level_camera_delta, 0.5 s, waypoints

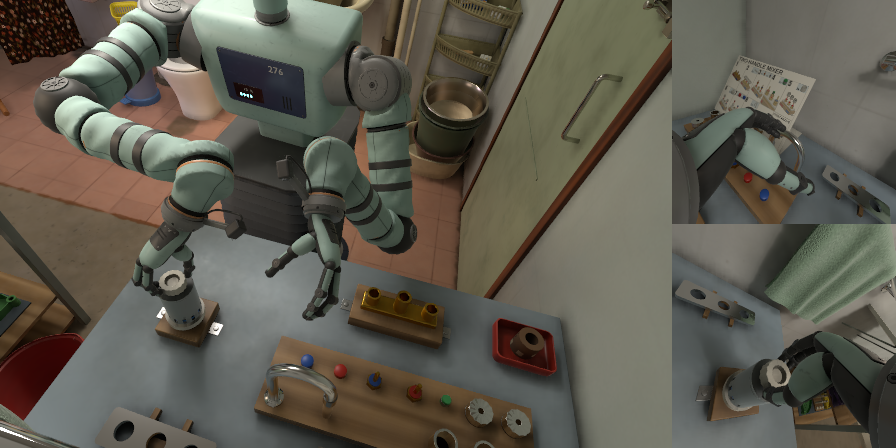R -221 545 339, 0 100 0, -78 0 -63, 37, tips 13 14 104, 18 65 105, 3 63 105. L -23 465 281, -60 57 -56, -68 0 74, 74, tips 12 4 105, 18 -82 105, 3 -83 105. Base. Camera 689, 6 75 66, 100 -9 0

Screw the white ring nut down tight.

R500500500500396500509t500495500i500504500m501506500 L500500500500500500499t500499500i500501500m500500500 B500500500
